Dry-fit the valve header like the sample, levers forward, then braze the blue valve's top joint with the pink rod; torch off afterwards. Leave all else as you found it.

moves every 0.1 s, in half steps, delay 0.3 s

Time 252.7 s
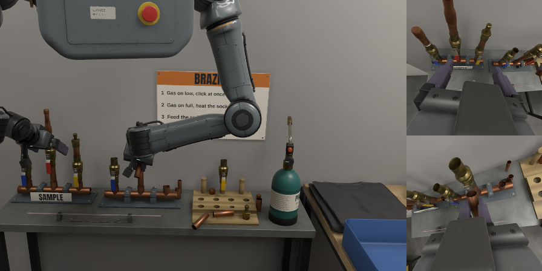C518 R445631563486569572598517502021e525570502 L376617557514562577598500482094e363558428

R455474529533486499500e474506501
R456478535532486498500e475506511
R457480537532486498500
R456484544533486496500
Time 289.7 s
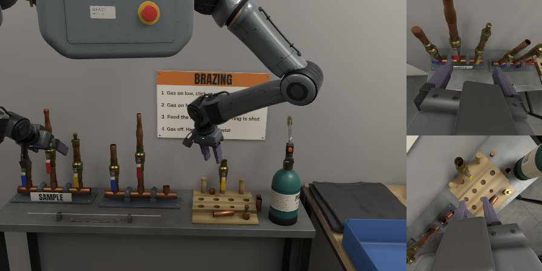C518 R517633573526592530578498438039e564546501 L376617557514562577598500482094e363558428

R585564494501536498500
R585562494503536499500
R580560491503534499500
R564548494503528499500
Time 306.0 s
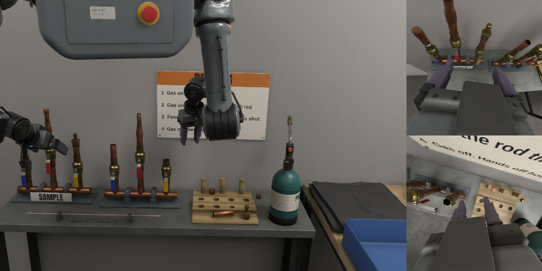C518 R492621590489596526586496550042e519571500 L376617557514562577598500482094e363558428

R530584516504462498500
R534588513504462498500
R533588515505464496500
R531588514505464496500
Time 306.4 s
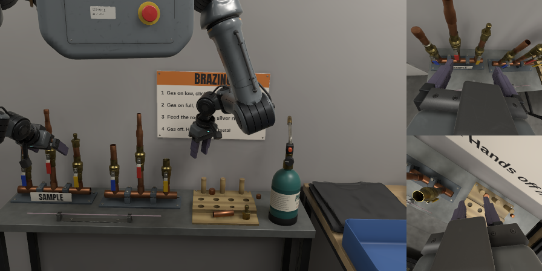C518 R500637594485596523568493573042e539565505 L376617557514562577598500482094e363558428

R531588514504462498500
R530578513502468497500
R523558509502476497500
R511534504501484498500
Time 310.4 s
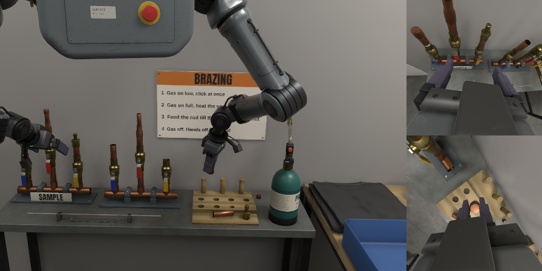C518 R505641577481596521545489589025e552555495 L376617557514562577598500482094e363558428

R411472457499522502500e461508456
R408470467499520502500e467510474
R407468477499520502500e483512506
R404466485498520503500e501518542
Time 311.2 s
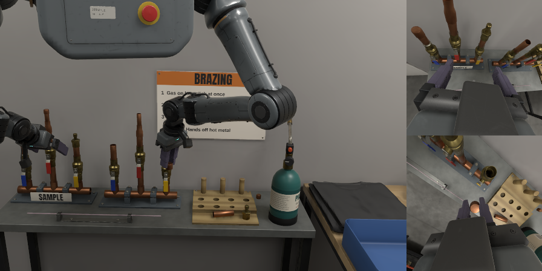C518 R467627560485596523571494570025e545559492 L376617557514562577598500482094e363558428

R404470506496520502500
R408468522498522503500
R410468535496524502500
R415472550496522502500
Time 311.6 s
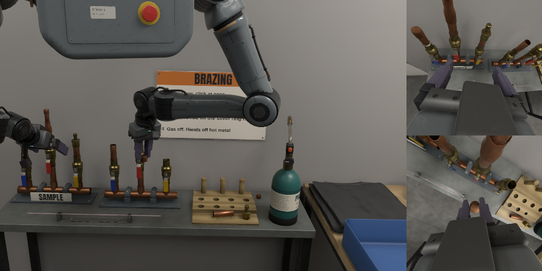C518 R446620560488596524581496558025e538566521 L376617557514562577598500482094e363558428

R425476565498520503500
R439478568498520503500
R457484561499516502500
R472490544499510502500
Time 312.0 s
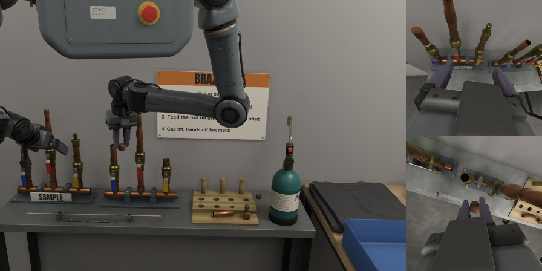C518 R428614571490597524590499543025e518571531 L376617557514562577598500482094e363558428

R489496523
R496498507
hold
R500500500
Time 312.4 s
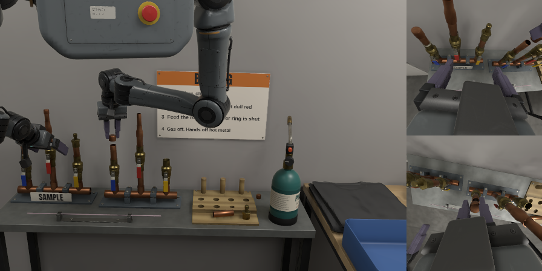C518 R421612581491597523594500535025e507571533 L376617557514562577598500482094e363558428

R502502501501502498500
R502514501504502498500
R503526502505500499500
R504528500
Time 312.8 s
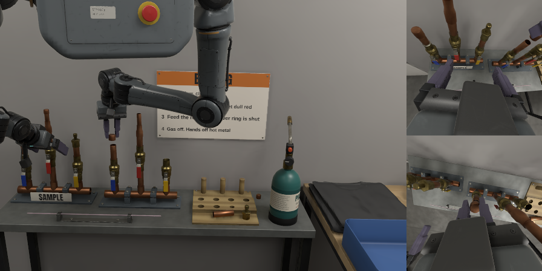C518 R421612581491597524594500535025e507571534 L376617557514562577598500482094e363558428

R503526499501500498500
R498524499
R500522500
R504524498
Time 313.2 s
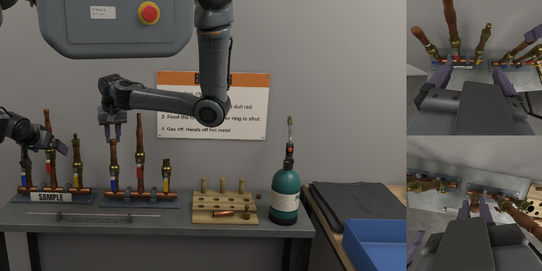C518 R421618581493596526594498535025e508571534 L376617557514562577598500482094e363558428

R505524496
R504518498
R504514498
hold
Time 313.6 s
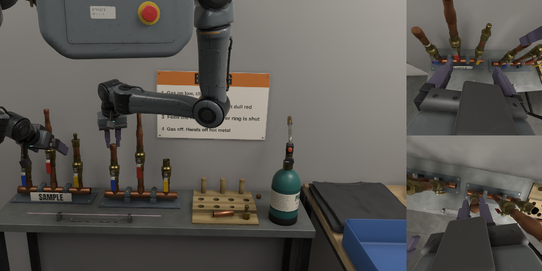C518 R421621581492596527594498535025e508571533 L376617557514562577598500482094e363558428

hold
R502508497
R501504498500500500513
hold
R500502500
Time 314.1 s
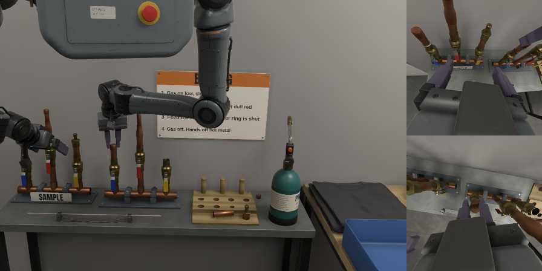C518 R421621581492596527594498535024e508572533 L376617557514562577598500482094e363558428

R500502500
hold
hold
R507482488499496497500
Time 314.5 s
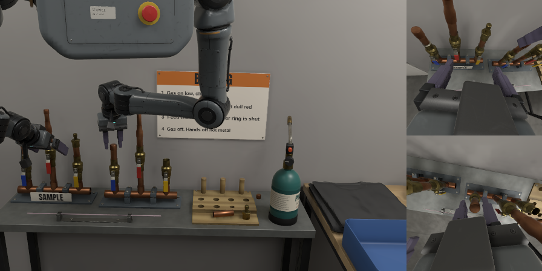C518 R421622581492596527594498535037e507572532 L376617557514562577598500482094e363558428

R517466471498492496500
R538468451495482492503
R558480430493472489500
R571498430492468486500
R577514441490468485500
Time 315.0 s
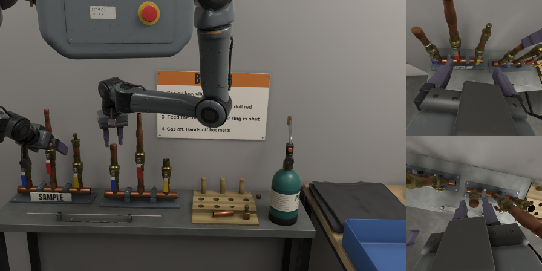C518 R424617577493597525592496539037e513571533 L376617557514562577598500482094e363558428

R580524452490468485500
R584532459490466485500
R588538466492466486500
R587542470492468486500
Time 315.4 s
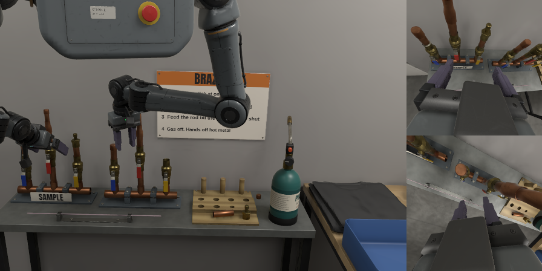C518 R440617563498598518579491561040e528569525 L376617557514562577598500482094e363558428

R590544474493468484500
R590546477493468484500
R590548477492466486500
R591548475490466485500
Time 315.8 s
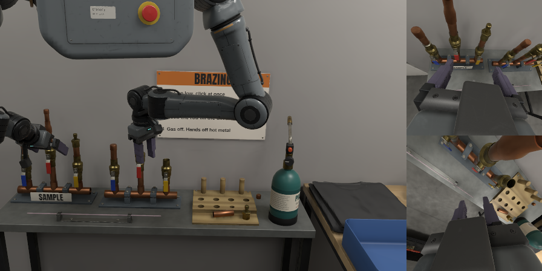C518 R459626555505599512559488580040e541565513 L376617557514562577598500482094e363558428

R589546478490468485500
R588548485492468486500
R586550488492468486500
R584552496492468486500
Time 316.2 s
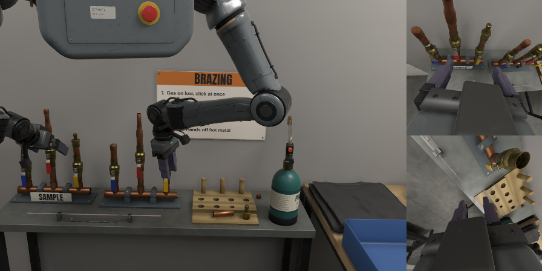C518 R480636550514599507535488593040e549559502 L376617557514562577598500482094e363558428

R579556505492466486500
R575560511492466486500
R570560518492468486500
R565560524494470487500
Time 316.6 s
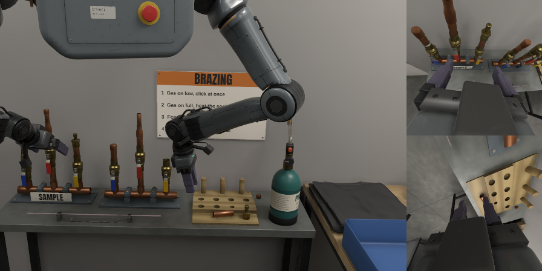C518 R499648548523597506509492599040e554555499 L376617557514562577598500482094e363558428

R551550523494474490500
R534534520495482492500
R516518512498492496500
R503506502
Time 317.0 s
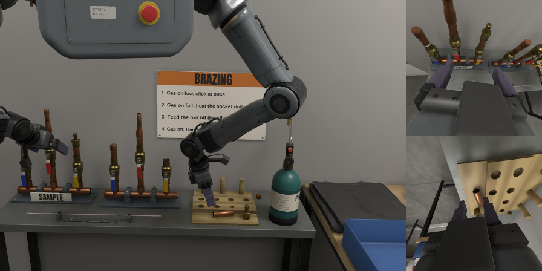C518 R514661552531595507485498599040e555555507 L376617557514562577598500482094e363558428

hold
hold
R501510498
R502518497
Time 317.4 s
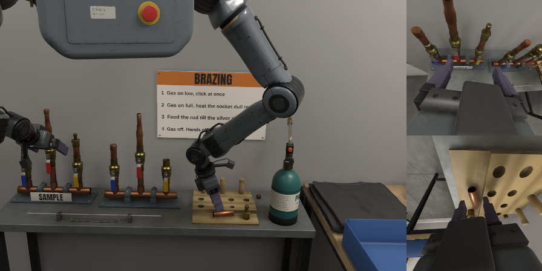C518 R517665554533594507479500598040e555555509 L376617557514562577598500482094e363558428

R499520497
R498518499
R500510500
R501502498
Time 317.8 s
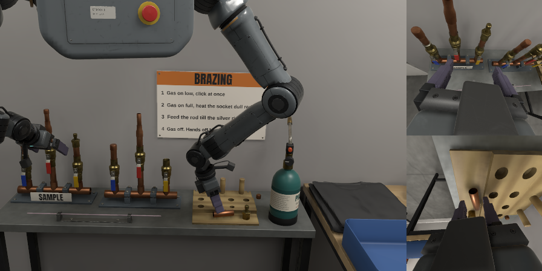C518 R517667553533594507479500598040e554556510 L376617557514562577598500482094e363558428

R502500492
R504500486
R503506488
R502512492
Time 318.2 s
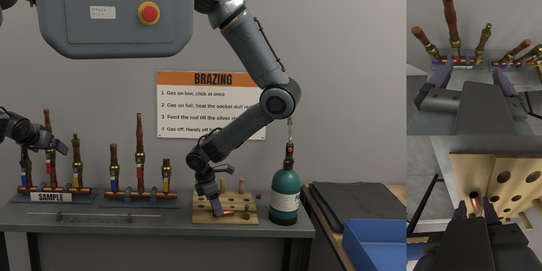C518 R517669553533594507479500598040e554557510 L376617557514562577598500482094e363558428

R499516497
R500516500
hold
hold
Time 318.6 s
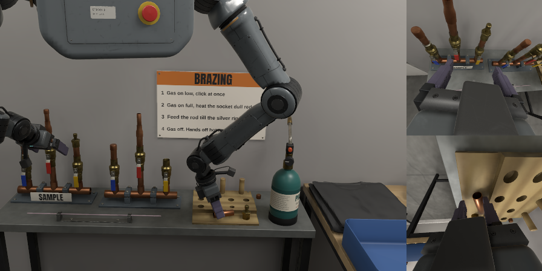C518 R518671551533594507479500598040e553557510 L376617557514562577598500482094e363558428

R499500497500500500460
hold
R500500500
hold
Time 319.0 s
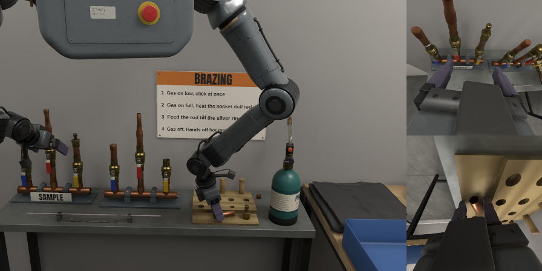C518 R518673551533594507479500598040e553557511 L376617557514562577598500482094e363558428

hold
hold
hold
hold
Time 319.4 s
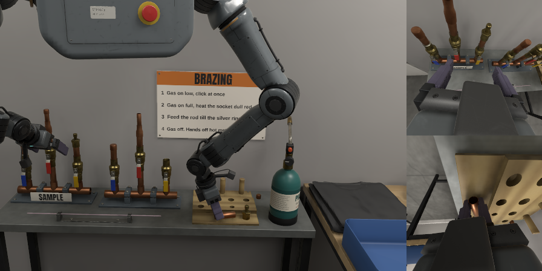C518 R518673551533594507479500598020e553557511 L376617557514562577598500482094e363558428

R496478502501502503500
R491458504503506506500
R482452510506510517500e518482457
R470452515510514527500
R468454516511516529500
R466458519510518531500
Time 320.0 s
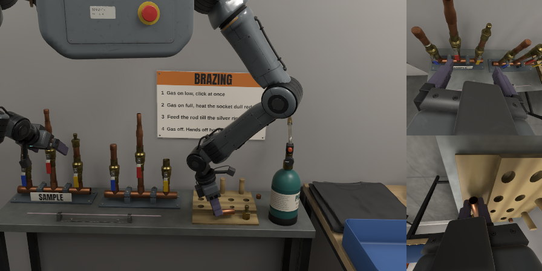C518 R516667551529595508482497598020e556555506 L376617557514562577598500482094e363558428

R467460520511518532500
R467462517511516532500
R467462517511516532500
R466460519510518531500
